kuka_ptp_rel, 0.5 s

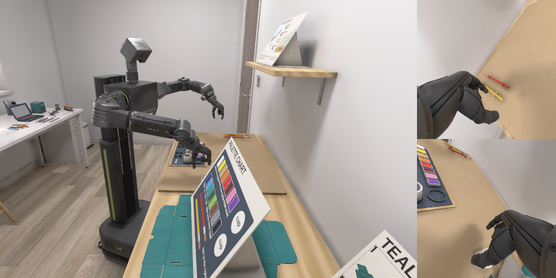R joints 101 56 -112 84 117 -44 -31, 588 -263 93, -1 1 -100, 67 74 0, 40, tips 13 3 104, 12 76 105, 5 36 62, -8 34 56, -18 33 50. L joints 122 86 -120 125 68 -62 44, 462 339 140, 0 0 -100, -100 2 0, 27, tips 12 -12 105, 13 -67 106, 6 -36 62, -8 -34 55, -18 -33 50. Torso joints 692. Base. Camera 921 -1113 563, -32 88 -36, 94 35 3

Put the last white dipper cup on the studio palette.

R: PTP_REL {A1 -1.90, A2 -1.39, A3 0.71, A4 -5.16, A5 0.65, A6 0.17, A7 0.16}
R: GRIP(40.3)
L: PTP_REL {A1 -0.16, A2 0.07, A3 -0.13, A4 0.08, A5 -0.27, A6 0.20, A7 0.12}
L: GRIP(27.4)
SET_torso({t1 1.7})
